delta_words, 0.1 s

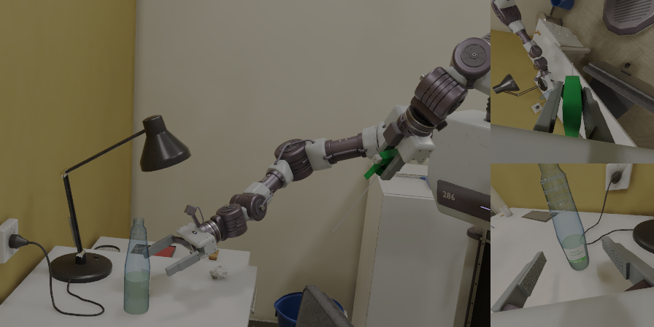R -162 709 1544, -76 31 -57, -60 0 80, 104. L 305 376 1329, -28 82 50, 29 57 -77, 32. Camera 1575, 2 28 96, 100 -7 0

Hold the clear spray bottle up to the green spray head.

R left 29 down 18 near 21 tipaway 0 close 13 L near 1 tipaway 0 close 10
